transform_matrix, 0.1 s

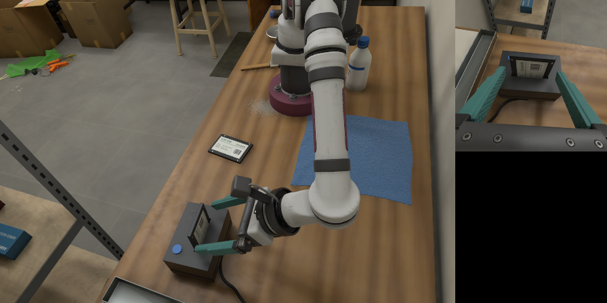R 509 -48 105, 6 -81 -58, -100 -8 0, 80. Camera 729 150 602, -59 -34 -73, -35 92 -15
matrix: 0.043 -0.997 0.062 0.509 -0.576 -0.075 -0.814 -0.048 0.816 0.000 -0.578 0.105; gripper: 0.080

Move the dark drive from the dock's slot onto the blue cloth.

matrix: 0.043 -0.997 0.063 0.510 -0.577 -0.076 -0.813 -0.058 0.816 -0.002 -0.578 0.096
